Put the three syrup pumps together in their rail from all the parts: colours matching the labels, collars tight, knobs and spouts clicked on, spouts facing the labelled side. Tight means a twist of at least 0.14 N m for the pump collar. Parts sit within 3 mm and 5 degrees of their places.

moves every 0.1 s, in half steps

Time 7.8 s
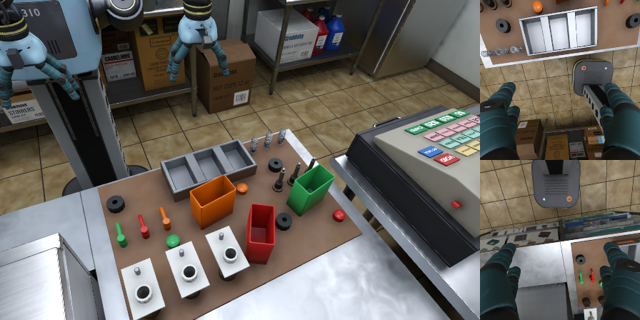C548 R402606385500600500595500532112t519434631i519566631m481566631r481434631e340574348 L486602414500600500405500468112t519566631i519434631m481434631r481566631e484556490

R497500502 L497498502
B500502501
B501508502
B503517504
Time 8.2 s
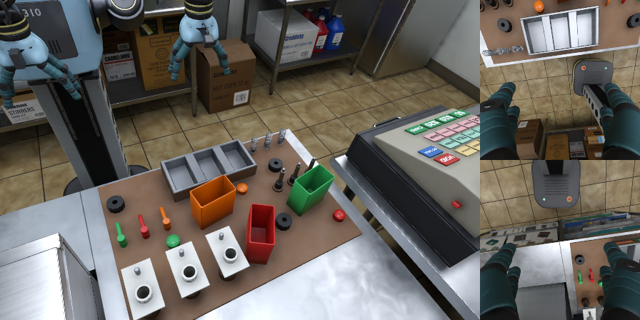C548 R404606385500600500595500532112t519434631i519566631m481566631r481434631e341574349 L487601415500600500405500468112t519566631i519434631m481434631r481566631e485556490

B504526506
B505533508
L506502503 B506540510
B507546511
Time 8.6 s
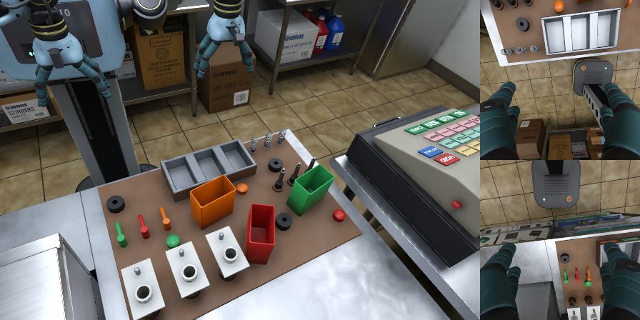C548 R419606388500600500594500534112t519434631i519566631m481566631r481434631e358574350 L501601420500600500406500465112t519566631i519434631m481434631r481566631e498556495

R499498503 B507551512
B508554513
B508557514
B508559515
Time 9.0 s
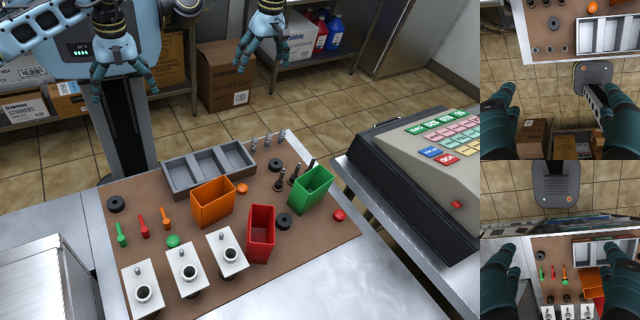C548 R448606396500600500592500539112t519434631i519566631m481566631r481434631e385574354 L529601431500600500408500461112t519566631i519434631m481434631r481566631e519556505

B508560515
B509559515
B508556514
B508553513
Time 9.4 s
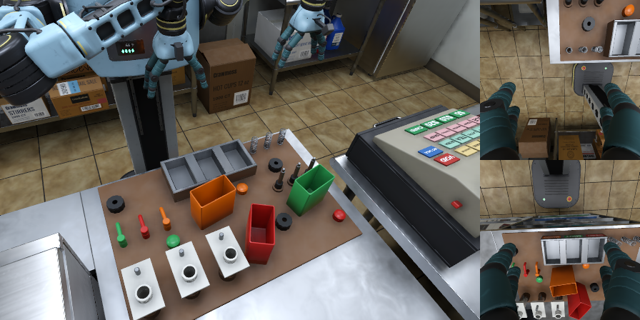C548 R473606403500600500591500542112t519434631i519566631m481566631r481434631e414574360 L552602441500600500409500458112t519566631i519434631m481434631r481566631e542556516

B507549511
B506543510
B505536509
B505529508
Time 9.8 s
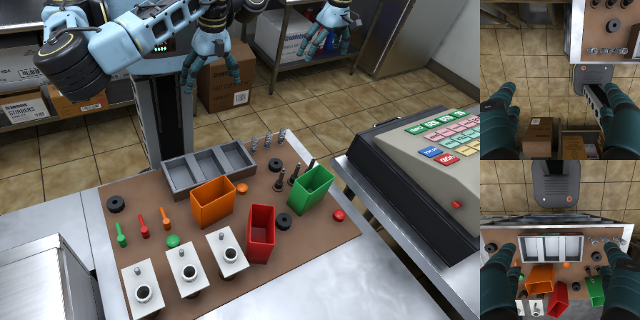C548 R495606411500600500589500545112t519434631i519566631m481566631r481434631e436574365 L573602452500600500411500455112t519566631i519434631m481434631r481566631e558556525

B504521505
B502513503
hold
hold
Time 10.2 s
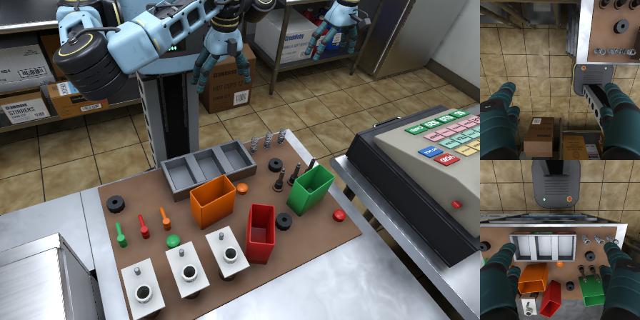C548 R500606412500600500589500546112t519434631i519566631m481566631r481434631e443574366 L578602454500600500411500454112t519566631i519434631m481434631r481566631e564556528

hold
hold
hold
hold
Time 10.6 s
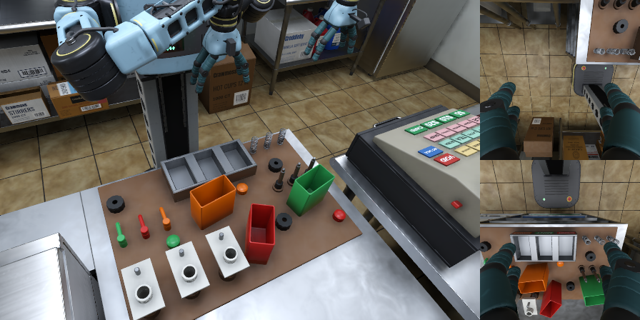C548 R500606412500600500589500546112t519434631i519566631m481566631r481434631e443574367 L577602454500600500411500454112t519566631i519434631m481434631r481566631e564556528

hold
hold
hold
E490501
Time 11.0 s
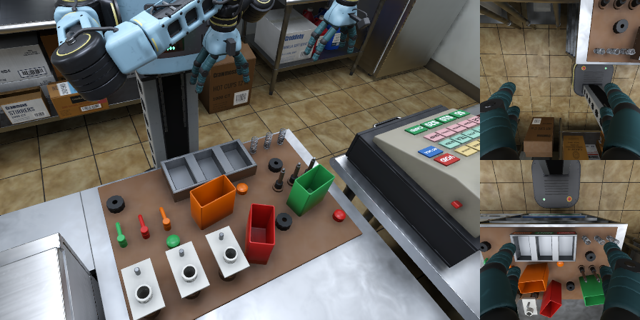C548 R499606412500600500589500546112t519434631i519566631m481566631r481434631e443574367 L577601454500600500411500454112t519566631i519434631m481434631r481566631e564556528

E465505
E431509
E401513
E384515
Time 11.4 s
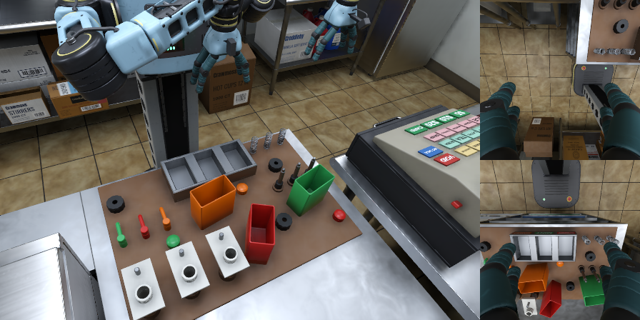C548 R500606412500600500589500546112t519434631i519566631m481566631r481434631e443574367 L577601454500600500411500454112t519566631i519434631m481434631r481566631e564556528

E385515
E405512
E439508
hold
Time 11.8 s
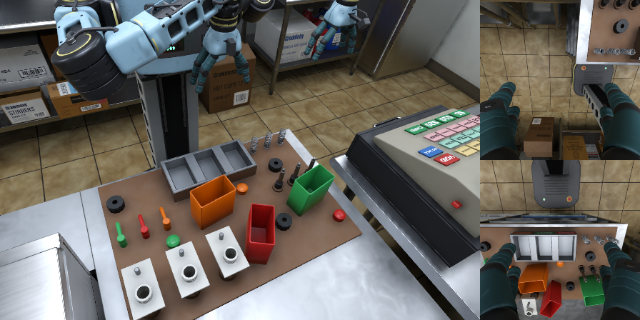C548 R499606412500600500589500546112t519434631i519566631m481566631r481434631e443574367 L577601454500600500411500454112t519566631i519434631m481434631r481566631e564556528

hold
hold
hold
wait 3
L498500499499496502500
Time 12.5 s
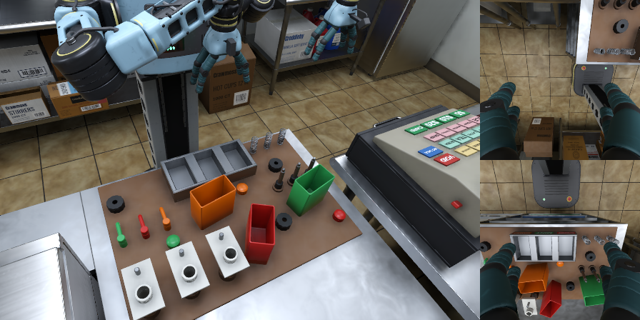C548 R500606412500600500589500546112t519434631i519566631m481566631r481434631e443574367 L577601454500600500411500454112t519566631i519434631m481434631r481566631e564556528

L501502494495488506500e513520500
L507508483489478512500e527544500
L511512470484464519500e543570491
L511518452483454527500e558588476
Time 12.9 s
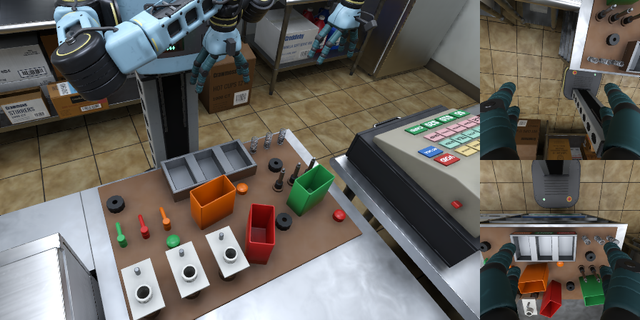C548 R499606412500600500589500546112t519434631i519566631m481566631r481434631e443574367 L579603450492599492420489441112t519566631i519434631m481434631r481566631e568562528

L506522431485448533500e567594454
L498524409493446535500e576596427
L486520389501446532500e579582397
L472510375512448524500e568560369
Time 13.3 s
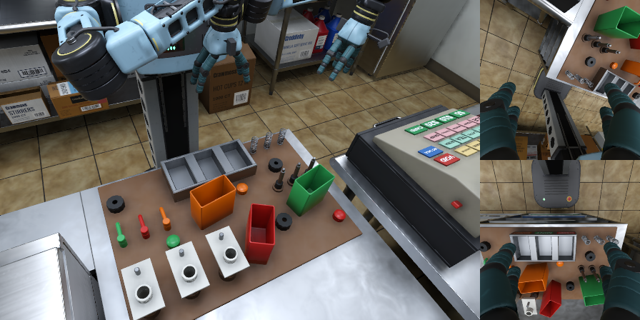C548 R500606413500600500589500546112t519434631i519566631m481566631r481434631e443574367 L579607434475596484447473420112t519566631i519434631m481434631r481566631e580578517

Re501498503 L462500370522450514500e559526352
L455488373527450500500e541494348
L456476385528452485500e523458356
L461466401527452474500e506440370
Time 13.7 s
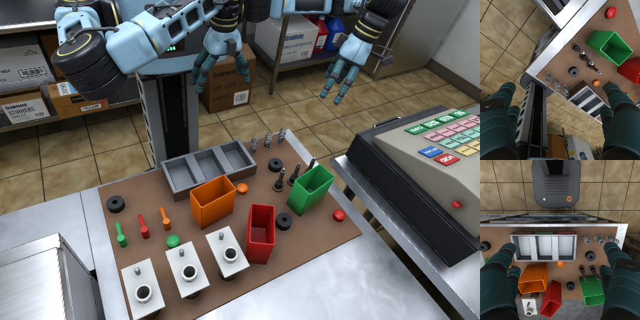C548 R500606412500600500589500546112t519434631i519566631m481566631r481434631e443574367 L572605412478597493473487405112t519566631i519434631m481434631r481566631e588580491

L471462422521454468500e492428390
L479464442515460467500e485434416
L486470461509470471500e483446442
L493480478504480479500e487464464
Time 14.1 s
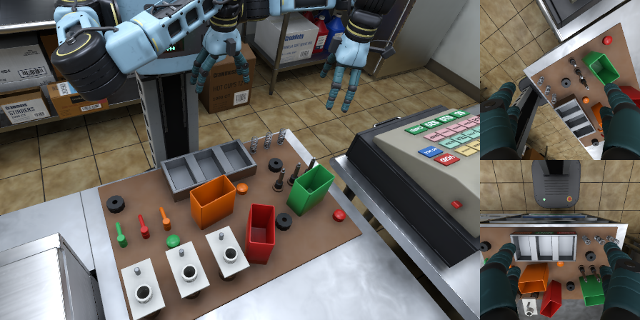C548 R499606412500600500589500546112t519434631i519566631m481566631r481434631e443574367 L569600403497600500494500400112t519566631i519434631m481434631r481566631e587568475

hold
hold
L497498501
hold
hold
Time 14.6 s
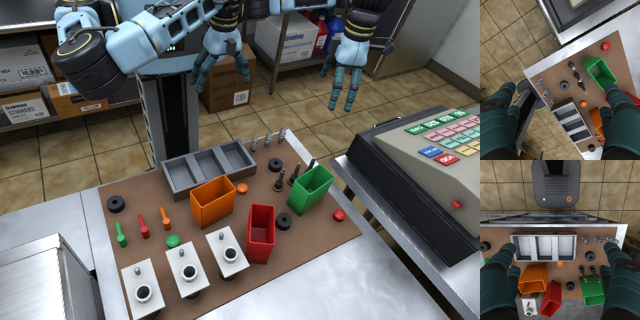C548 R500606412500600500589500546112t519434631i519566631m481566631r481434631e443574367 L569599402500600500497500400112t519566631i519434631m481434631r481566631e586566473

hold
hold
L495498502
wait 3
R497508480500512500500e483496493 L492512485500492500500
R497518458500528500500t500504500i500496500m500496500r500504500e464484488 L490530468500482500500t500495500i500505500m500505500r500495500
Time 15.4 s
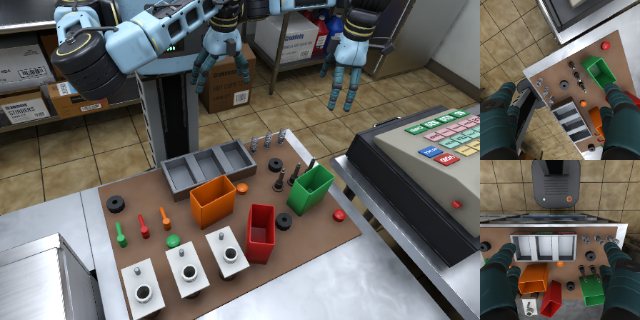C548 R500606412500600500589500545112t519434631i519566631m481566631r481434631e443574366 L569599401500600500497500400112t519566631i519434631m481434631r481566631e586566473

R498532427500548500500t500508503i500488504m500488504r500512504e441474483 L487552446500470500500
R496542403500566500500t500504500i500496500m500496500r500504500e435482482 L486566432501460498500t500490500i500510500m500510500r500490500
R496548390498576499500t500503499i500498499m500498499r500502499e438502481 L483572424501454498500t500496501i500506502m500506502r500494502
R496550385499582497500t500506498i500495498m500495498r500505498e447518484 L484576422498452499500t500488502i500519503m500519503r500481503
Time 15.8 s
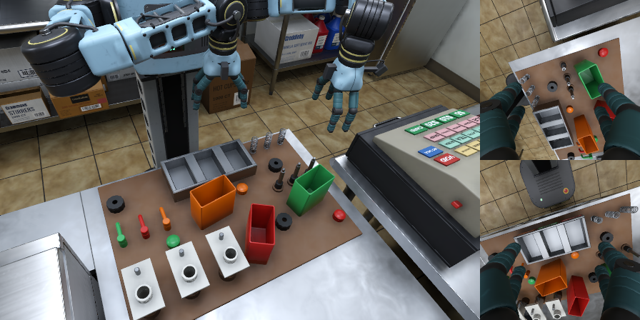C548 R500613397499600500599501512103t519440632i519559632m481559632r481441632e433571363 L567610391500600501518501402099t519557632i519442632m481442632r481558632e584567464

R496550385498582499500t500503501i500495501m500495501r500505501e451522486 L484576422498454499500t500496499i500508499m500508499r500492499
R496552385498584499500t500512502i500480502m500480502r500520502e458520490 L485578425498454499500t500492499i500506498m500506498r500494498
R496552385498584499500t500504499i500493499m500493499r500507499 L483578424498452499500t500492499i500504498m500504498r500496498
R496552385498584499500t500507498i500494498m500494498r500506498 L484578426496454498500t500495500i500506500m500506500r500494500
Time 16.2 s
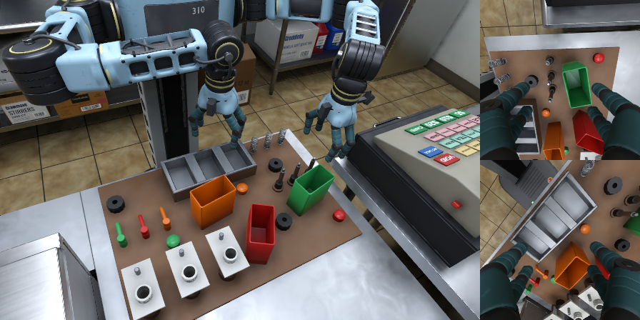C548 R500622377500600501593501463079t519450633i519546633m481546633r481454633e425575361 L565623377500600502545502411079t519548631i519453631m481453631r481547631e580571451

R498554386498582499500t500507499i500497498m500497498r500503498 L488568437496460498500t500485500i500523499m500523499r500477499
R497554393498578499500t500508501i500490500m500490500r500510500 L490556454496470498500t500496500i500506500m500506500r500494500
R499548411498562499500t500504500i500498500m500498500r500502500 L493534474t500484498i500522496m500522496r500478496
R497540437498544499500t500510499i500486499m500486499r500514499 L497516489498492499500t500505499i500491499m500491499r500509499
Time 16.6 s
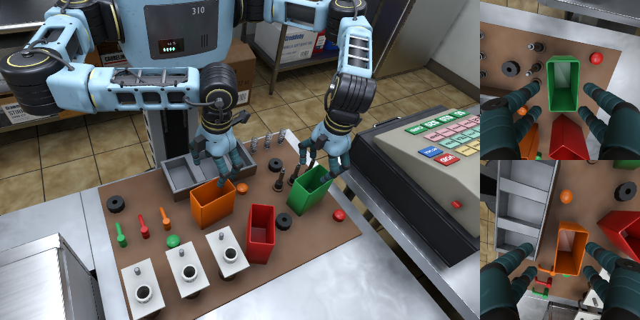C548 R499630360500600501570501428068t519457632i519541632m481541632r481459632e423579361 L563633368500600501561501420056t519538632i519466632m481466632r481534632e576575443

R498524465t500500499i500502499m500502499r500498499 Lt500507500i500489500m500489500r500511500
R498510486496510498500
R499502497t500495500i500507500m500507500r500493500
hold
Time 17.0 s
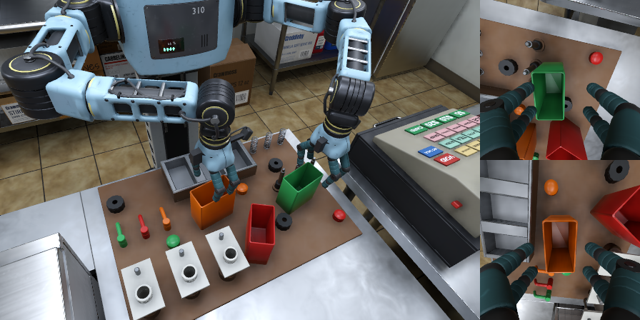C548 R499634353500600500559500419066t519458631i519540631m481540631r481460631e423581360 L563634367500600501562500422068t519543631i519459631m481459631r481541631e575575443

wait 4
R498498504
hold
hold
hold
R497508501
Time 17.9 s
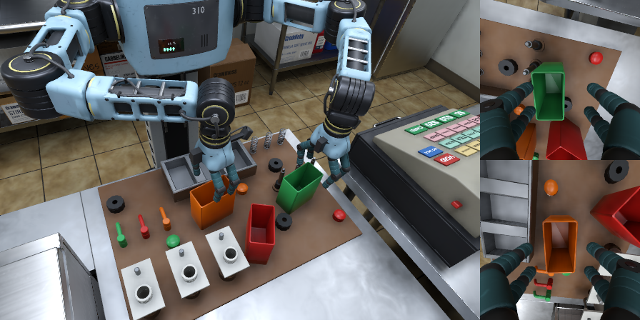C548 R499634354501600500559499419069t519457631i519543631m481543631r481457631e423581360 L563634367500600501562500422070t519543631i519457631m481457631r481543631e575575443

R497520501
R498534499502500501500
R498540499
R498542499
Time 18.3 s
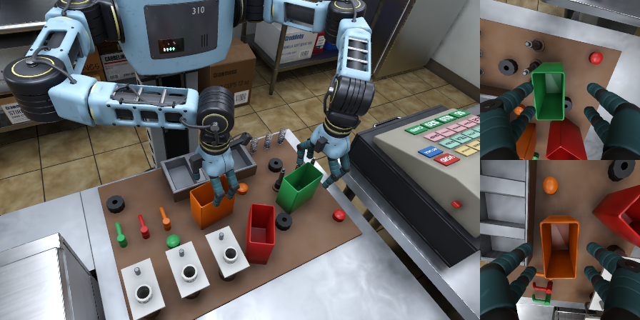C548 R499638353500600500558500419070t519457631i519543631m481543631r481457631e423583360 L563634367500600501562500422070t519543631i519457631m481457631r481543631e575575443

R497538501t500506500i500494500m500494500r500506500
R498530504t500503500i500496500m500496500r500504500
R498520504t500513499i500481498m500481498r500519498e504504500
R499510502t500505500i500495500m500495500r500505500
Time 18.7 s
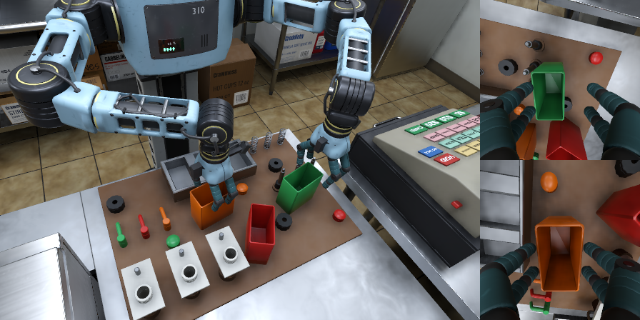C548 R499645353500600501559501419057t519463631i519536631m481536631r481464631e423586360 L563634367500600501562500422070t519543631i519457631m481457631r481543631e575575443

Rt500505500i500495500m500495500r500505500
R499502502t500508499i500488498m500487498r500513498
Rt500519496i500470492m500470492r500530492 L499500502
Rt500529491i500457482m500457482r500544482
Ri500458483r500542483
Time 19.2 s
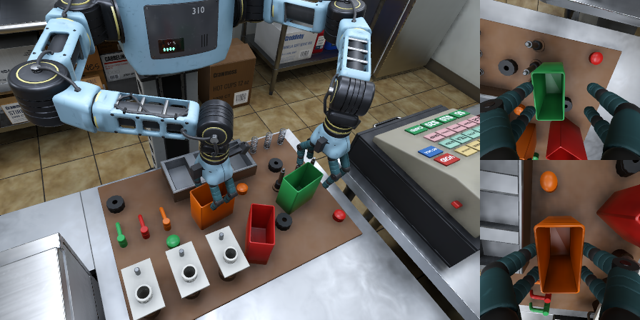C548 R499645353500600500559500419049t519467630i519533631m481533631r481467631e423585360 L563634367500600501562500422070t519543631i519457631m481457631r481543631e575575443

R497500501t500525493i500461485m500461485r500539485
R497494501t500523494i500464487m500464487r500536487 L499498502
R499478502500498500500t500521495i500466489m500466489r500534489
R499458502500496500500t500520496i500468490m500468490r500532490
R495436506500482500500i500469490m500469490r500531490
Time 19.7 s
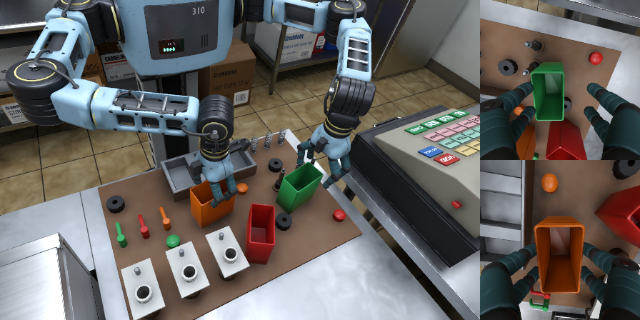C548 R499643353500600500559500420050t519467630i519533631m481533631r481467631e423584360 L563634367500600501562500422070t519543631i519457631m481457631r481543631e575575443

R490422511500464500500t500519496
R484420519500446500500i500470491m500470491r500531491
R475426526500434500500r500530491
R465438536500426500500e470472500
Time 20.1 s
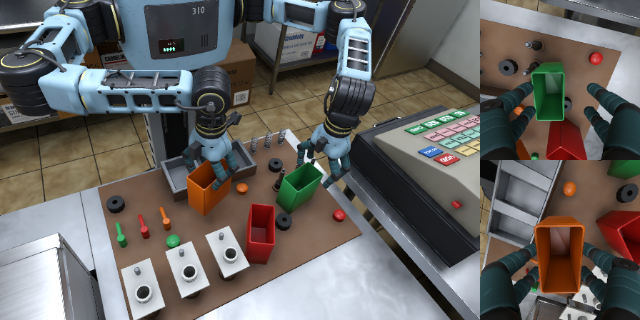C548 R496628356500600500582500443050t519467630i519533631m481533631r481467631e420579360 L563634367500600501562500422070t519543631i519457631m481457631r481543631e575575443

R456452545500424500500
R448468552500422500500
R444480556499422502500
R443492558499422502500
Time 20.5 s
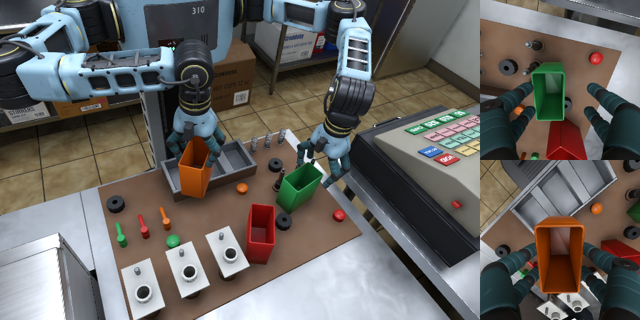C548 R488623365501600499599499486050t519467630i519533631m481533631r481467631e413577360 L563634367500600501562500422070t519543631i519457631m481457631r481543631e575575443

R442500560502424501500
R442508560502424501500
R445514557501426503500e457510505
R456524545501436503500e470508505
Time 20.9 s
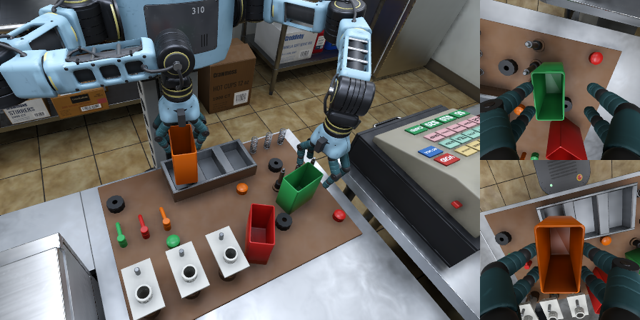C548 R478625374501600499595499530050t519467630i519533631m481533631r481467631e404578361 L563634367500600501562500422070t519543631i519457631m481457631r481543631e575575443

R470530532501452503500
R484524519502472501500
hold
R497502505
